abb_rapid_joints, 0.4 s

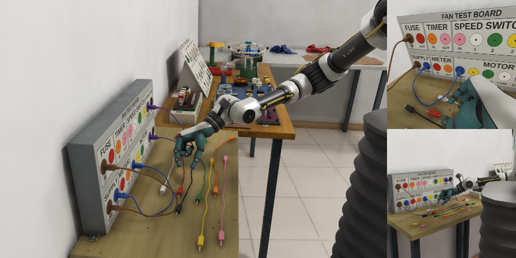R joints -16 49 99 50 -23 47, 454 -420 62, 39 53 -75, 86 -50 10, 13, tips 16 27 125, 15 66 126, 6 43 74, -10 40 66, -22 39 60. Torso joints 396. Base. Camera 752 303 532, -37 -83 -42, -91 41 0
MoveAbsJ [-15.7,49.0,99.4,49.9,-22.6,47.4], vmax, fine, tool0;
g_MoveTo 12.7;
Set_thumb [15.5,27.2,124.8];
Set_index [15.1,66.5,125.7];
Set_middle [6.5,43.3,74.1];
Set_ring [-10.1,39.9,66.1];
Set_little [-21.6,39.3,59.7];
Set_torso [396.1];
Set_base [0.0,0.0,0.0];

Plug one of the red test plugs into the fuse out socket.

MoveAbsJ [-13.7,45.6,97.2,50.4,-25.3,51.6], vmax, fine, tool0;
g_MoveTo 12.9;
Set_thumb [16.0,27.1,124.7];
Set_index [15.5,66.7,125.9];
Set_middle [5.7,43.6,73.7];
Set_ring [-10.2,40.0,65.5];
Set_little [-21.4,39.3,59.8];
Set_base [0.1,-0.1,0.0];
